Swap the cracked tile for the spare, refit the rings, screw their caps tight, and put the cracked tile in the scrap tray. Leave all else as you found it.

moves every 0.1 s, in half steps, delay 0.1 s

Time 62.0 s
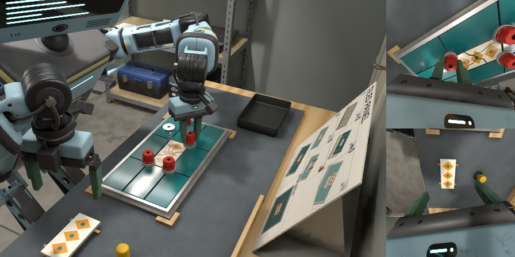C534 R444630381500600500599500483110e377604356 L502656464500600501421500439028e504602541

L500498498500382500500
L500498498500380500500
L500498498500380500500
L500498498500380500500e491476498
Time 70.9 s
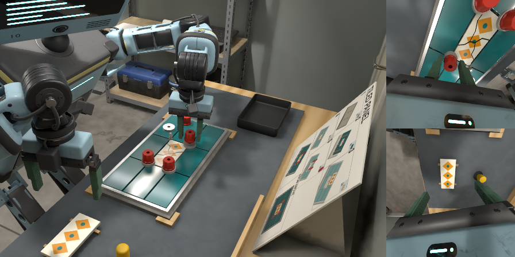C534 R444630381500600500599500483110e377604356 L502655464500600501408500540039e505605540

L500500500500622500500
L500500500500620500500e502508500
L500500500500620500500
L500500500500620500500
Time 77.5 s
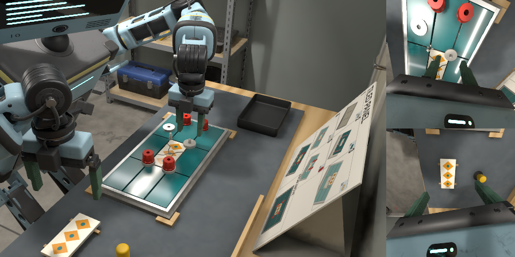C534 R444630381500600500599500483110e377605356 L502650464500600501594500466047e499588540

hold
hold
L502514500
L502530502
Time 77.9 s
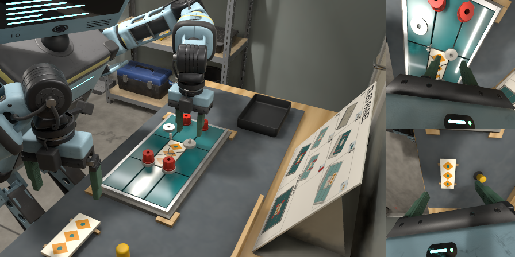C534 R444630381500600500599500483110e377605356 L502651464500600501594500466047e499588540

L502540502
L502540500
L500530500
L500520500
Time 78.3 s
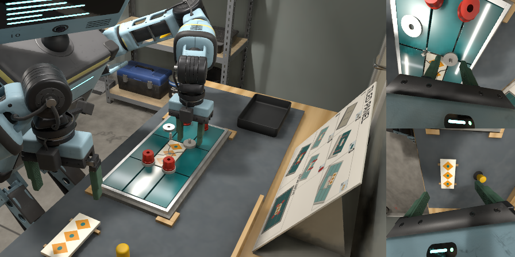C534 R444630381500600500599500483110e377605356 L502659464500600501594500466047e501592540

L500510500
hold
hold
L500500500500500500460
L500500500500500500460
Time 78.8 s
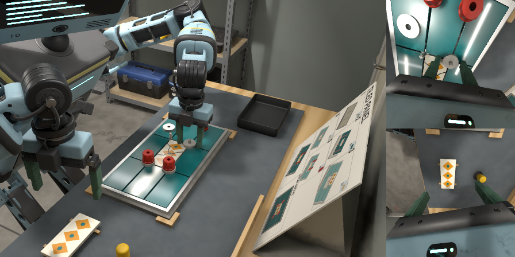C534 R444630381500600500599500483110e377605356 L502660464500600501594500466047e501593540

L500500500500500500460
L500498500500500500490
L500498500500500500490
L500500500500500500490
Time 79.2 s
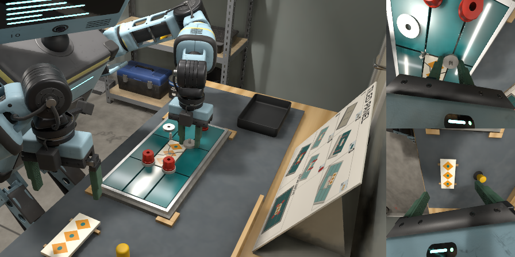C534 R444630381500600500599500483110e377605356 L502660464500600501594500466035e501593540

hold
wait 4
L500478500
L502456502
L514444509
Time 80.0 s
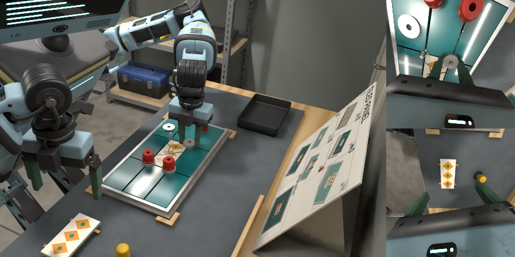C534 R444630381500600500599500483110e377605356 L502657464500600501594500466035e500591540

L530448519
L549476529
L560512535
L543544524
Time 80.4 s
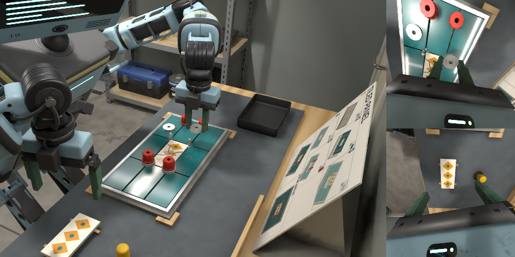C534 R444630381500600500599500483110e377605356 L510649469500600501594500466035e500591546

L518558509
L500548500
L498528498
L500514500
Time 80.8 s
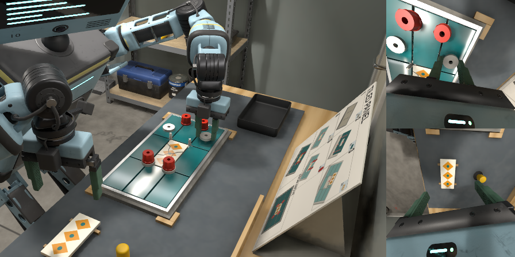C534 R444630381500600500599500483110e377605356 L513659471500600501594500466035e502595546

hold
hold
L500504500500500500514
L500504500500500500512
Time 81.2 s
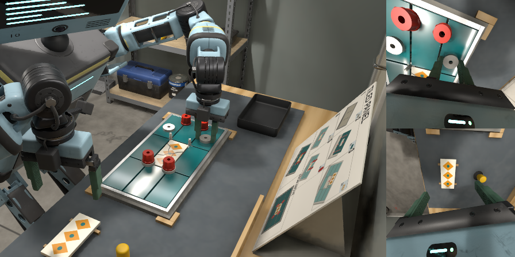C534 R444630381500600500599500483110e377605356 L513660471500600501594500466041e502595546

hold
hold
R501502504500500500460 L500496500
R510506520500500500460 L500478500
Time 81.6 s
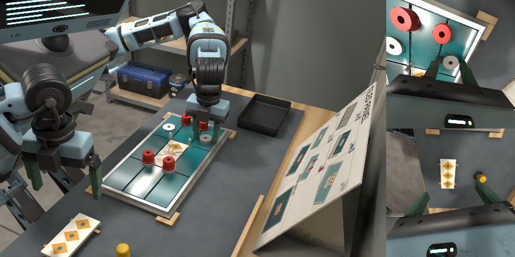C534 R444630381500600500599500483109e377605356 L513661471500600501594500466047e502595546

R523512542500502500460 L500456502e491474504
R536520568500504500460 L501442514500502500500
R543526585500504500469 L501440535
R549528594500504500500 L503458565500504500500
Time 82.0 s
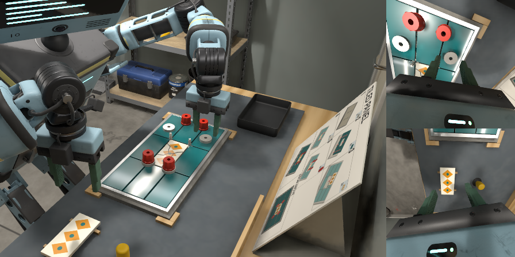C534 R450633392500600500598500481052e388603358 L513651473500600501594500465047e500590550

R550528596500504500500e576484526 L503478589500508500500
R550528596500504500500e580482533 L504488601500508500500
R547528595502506500500e579486537 L502490602500508500500
R547528593502506500500 L501492600500508500500
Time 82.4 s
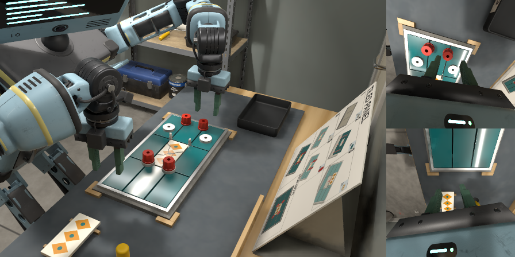C534 R461640416500600500597500478043e405600365 L514646495501600500592500460047e498590570

R549528592 L501492600500508502500
R549528594500504500500 L504490601502508502500e479536588
R546528589 L504490603502508500500
R537522572502504500500 L502492602502508500500
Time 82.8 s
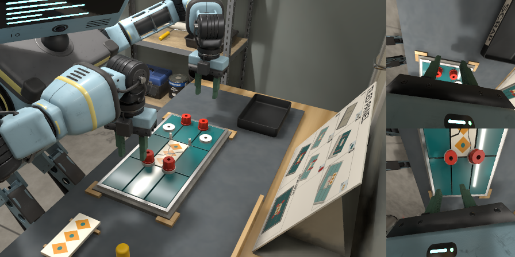C534 R470646433499600500597501475043e423599377 L514644513500600500589500455047e493597590

R524516550 L500490594500508500500
R513508526 L500492573e474538554
R505502507500500498500 L502496551502504500500e482526534
L501500526e491512516
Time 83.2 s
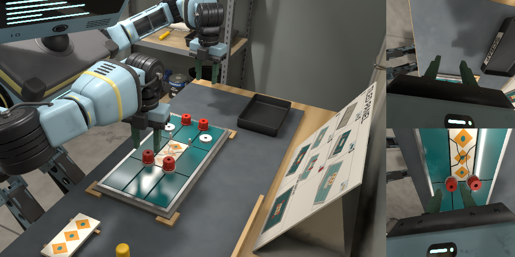C534 R475649443499600500596501473043e428600382 L514642532500600500587500451047e486604603

hold
L500500500
R500500500
hold
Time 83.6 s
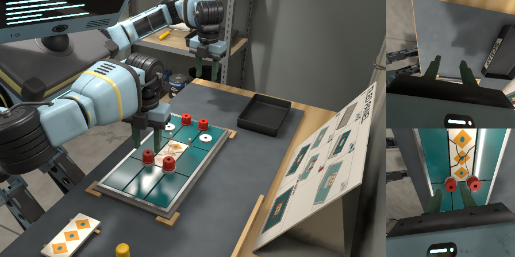C534 R475649442500600500596500473043e428600382 L514642534500600501587500450047e486605603

hold
R500518500
R502534500
R502540500
R500534500e501514496
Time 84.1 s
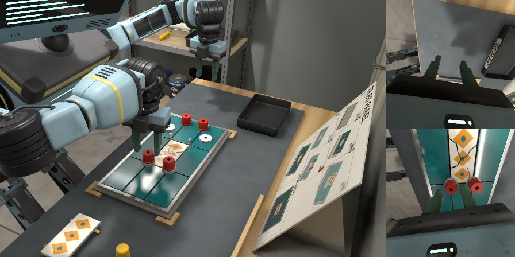C534 R475653442500600500596500474043e429603381 L514642534500600501587500450047e486605603

R500520500e500504498
hold
hold
R500500500500500502460
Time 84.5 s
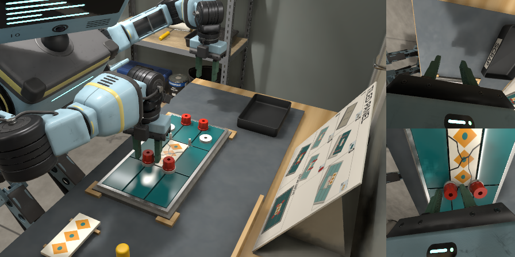C534 R475657442500600500596500473043e428603381 L514642534500600501587500450047e486605603

R500500500500500502460
R500500500500500500464
hold
hold
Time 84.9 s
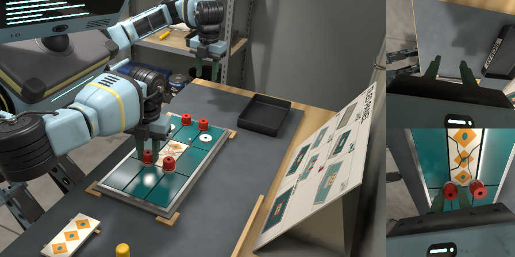C534 R475657442499600500596501473029e429603381 L514642534500600501587500450047e486605603

hold
R500500500500452500500
R500500500500402500500
R500500500500382500500e501516496
R500500500502382500500
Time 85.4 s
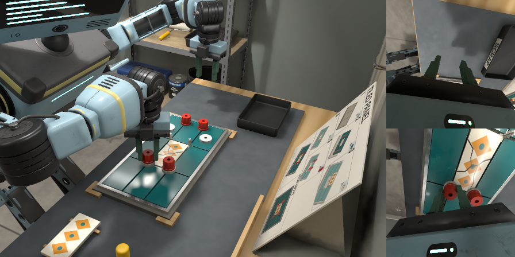C534 R475657442499600500595501530029e429606381 L514642534500600501587500450047e486605603

R500500500502382500500
R498500500502382500500e502514498
R498500500502380500500
R498500500502382500500
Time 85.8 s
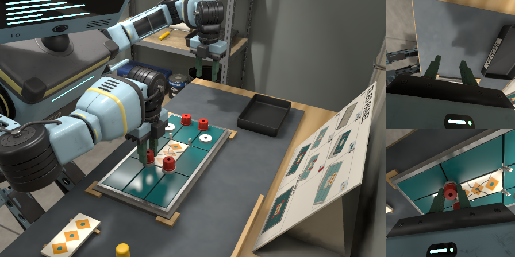C534 R475657442499600500527500596029e430609381 L514642534500600501587500450047e486604603

R498500500502382500500e500512498
R498500500502382500500
R498500500502382500500
R498500500502380500500
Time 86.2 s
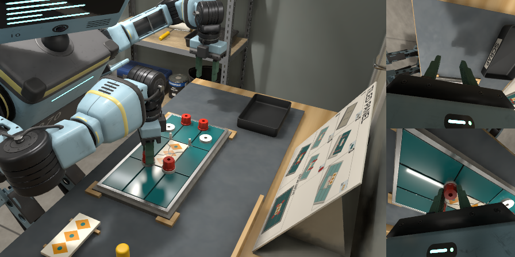C534 R475657443499600500452500588029e431612381 L514642534500600501587500450047e486605603

R498500500502380500500e500508498
R498500498502382500500
R500500498502382500500
R500500498500380500500
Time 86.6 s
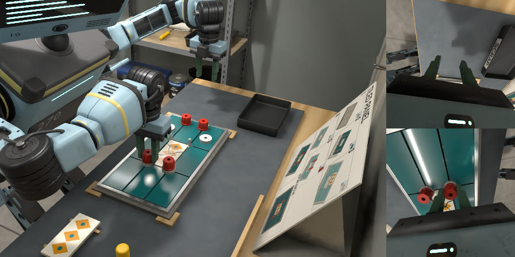C534 R475656443500600500402500518029e431615381 L514642534500600501587500450047e486604603

R500500498500382500500e500508498
R500500498500382500500
R500500498500382500500
R500500498500380500500
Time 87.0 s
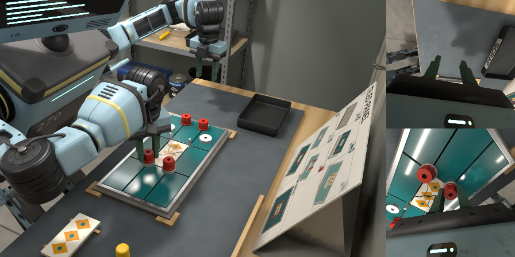C534 R475656443500600500431500427029e432617381 L514642534500600501587500450047e486605603

R500500498500382500500e500504500
R500500498500382500500
R500500498500382500500
R500500500500380500500
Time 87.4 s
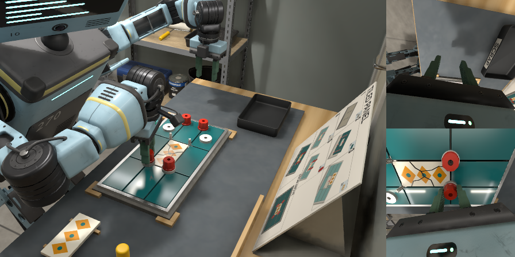C534 R475656443499600500502500400029e432619381 L514642534500600501587500450047e486604603

R500500500500382500500e502506502
R500500500500390500514
R500500500500430500510
R500500500
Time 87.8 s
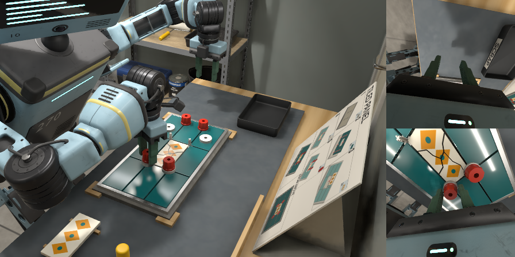C534 R475656442499600500568500427039e432621382 L514642534500600501587500450047e486605603

R500500500500496500500
R500500500500508500500e495486495
R500500500500550500500e488450492
R500500500500594500500e486440493
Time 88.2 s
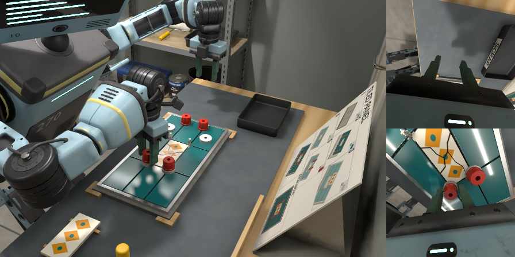C534 R475656442499600500558500419039e431616381 L514642534500600501587500450047e486605603

R500500500500616500500
R500500500500620500500e496482501
R500500500500620500500
R500498500500618500500e496480501
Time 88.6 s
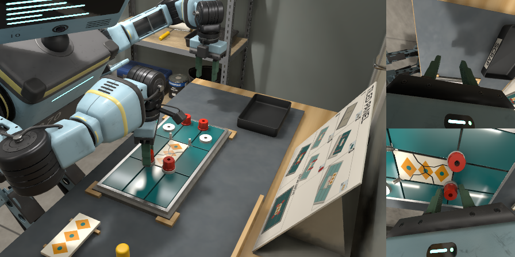C534 R475656442499600500474500403039e430610381 L514642534500600501587500450047e486605603

R500500500500618500500
R500500500500620500500
R500502500500620500500e496484501
R500500500500620500500
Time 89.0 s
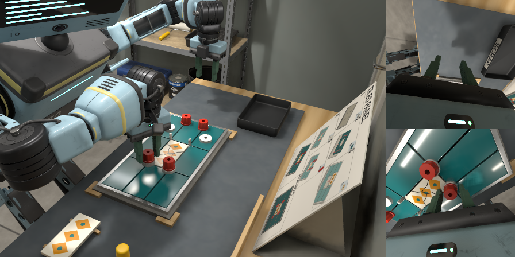C534 R475656442500600500409500459039e429607381 L514642534500600501587500450047e486604603

R500498500500618500500e494478501
R500500500500618502500
R500500500500616500500
R500500500500610500500
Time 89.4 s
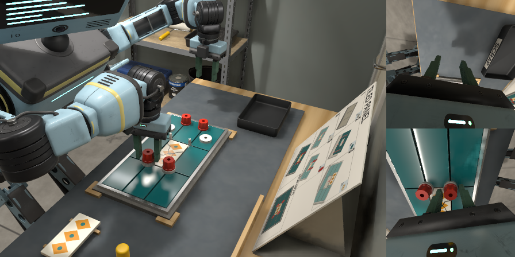C534 R475656442499600500410500544039e429603381 L514642534500600501587500450047e486605603

R500498500500612500500
R500500500500616500500
R500500500500618500500
R500500500500618500500e495478503
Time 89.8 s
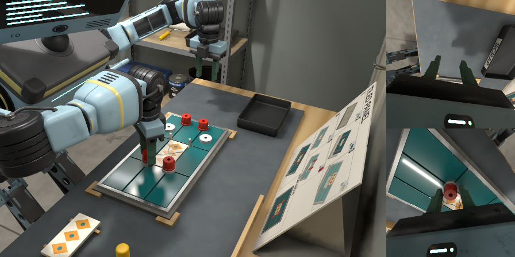C534 R475656442500600500475500597039e428601381 L514642534500600501587500450047e486605603

R500500500500620500500
R500500500500620500500e495474507
R500500500502620500500
R500498500502618500500
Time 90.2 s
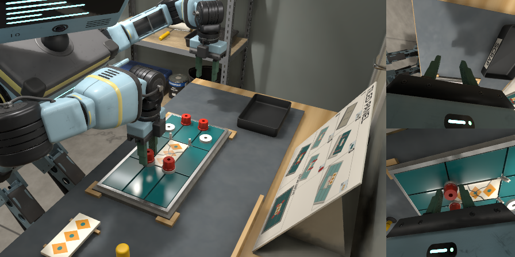C534 R475656442500600500560500580039e427596382 L514642534500600501587500450047e486604603

R500500500500620502500e493474507
R500500500500618502500
R500500502500618500500
R500500502500616500461e494472511
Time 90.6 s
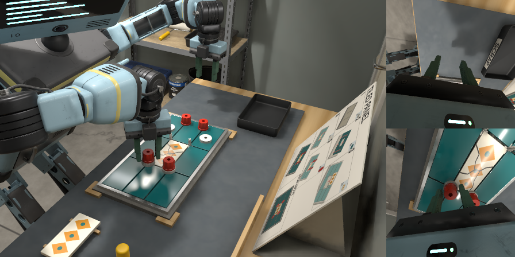C534 R475656443499600500600501505039e426591384 L514642534500600501587500450047e486605603

R500500500500580500500
R500498500500532500500
hold
hold
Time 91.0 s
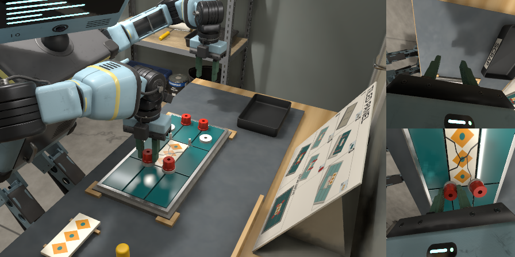C534 R475656443499600500595501469029e425588385 L514642534500600501587500450047e486604603

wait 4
R498498500
hold
hold
R498498500500452500500
R498496500500402500500e504520491
R498496500500384500500
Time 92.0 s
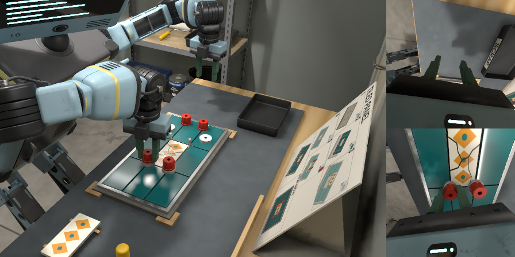C534 R475656443499600500600501493029e426590384 L514642534500600501587500450047e486604603

R500496500500382500500
R500496500500382500500e504524491
R500496500502382498500
R500496500502382500500e503520493
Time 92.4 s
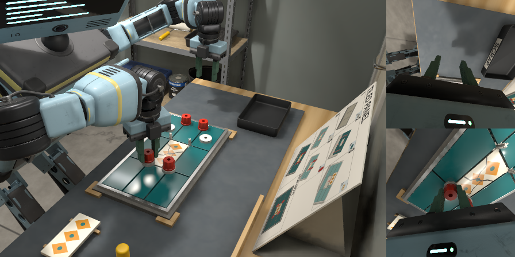C534 R475656443499600500569501572029e427596382 L514642534500600501587500450047e486605603

R500496500500382500500
R500498500502382498500e503518495
R500498500502382500500
R500498502500382500500
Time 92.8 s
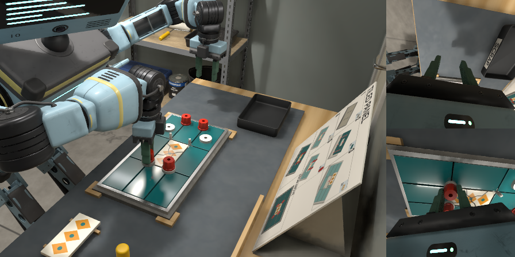C534 R475656442499600500488500599029e428600382 L514642534500600501587500450047e486605603

R500498502502382500500e504516497
R500498502502382500500
R500498502502382500500
R500498502502382500500e504520497
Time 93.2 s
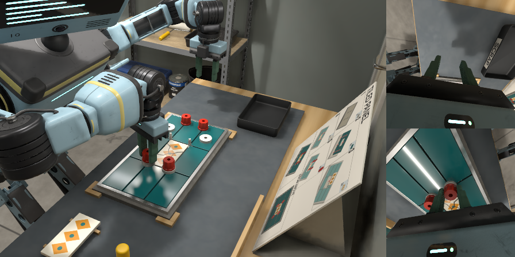C534 R475656442499600500416499554029e429605381 L514642533500600501587500450047e486604603

R500498502502382500500
R498498502502384500500e502514498
R498498502502382500500
R498498502502380500500
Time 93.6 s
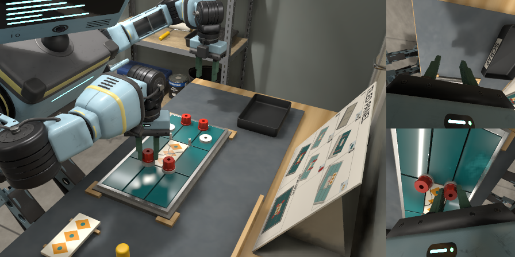C534 R475656442500600500405499470029e430608381 L514642534500600501587500450047e486605603

R498498502502382500500e502514498
R498498502500382500500
R498498502500382500500
R498498500502382500500e502512500
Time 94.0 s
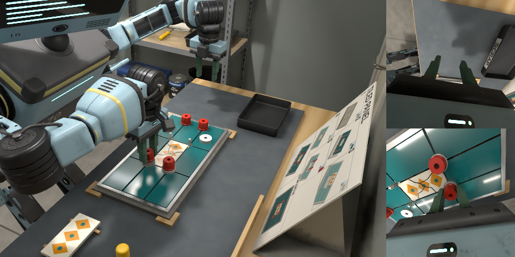C534 R475656442500600500473500404029e431612381 L514642533500600501587500450047e486604603

R498498500500382500500
R498498500500382500500
R498498500500388500514e502512500
R498498500500430500510
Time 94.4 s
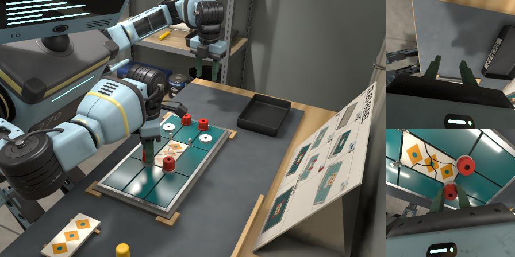C534 R475656443500600500547500412029e431614381 L514642534500600501587500450047e486605603

hold
hold
R500500500500508502500
R500500500500548502500
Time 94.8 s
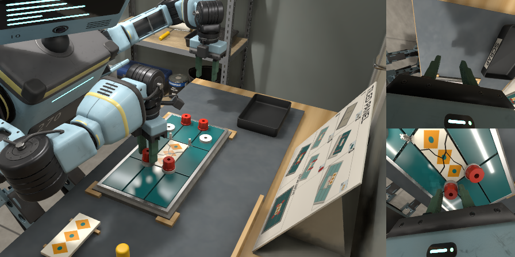C534 R475655443500600500563500423039e431614381 L514642534500600501587500450047e486605603

R500500500500594500500e498488500
R500500500500616500500
R500500500500620500500e495482497
R500502500500620500500
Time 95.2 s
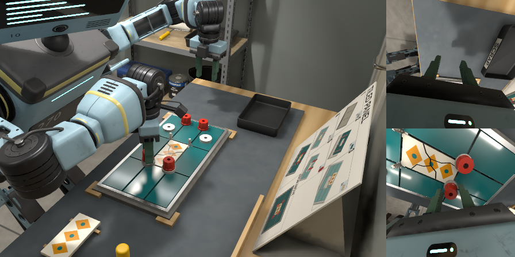C534 R475655443499600501501501400039e431612381 L514642534500600501587500450047e486605603

R500500500500620500500
R500500500500620500500e496486499
R500500500500618502500
R500500500500620502500e496482501
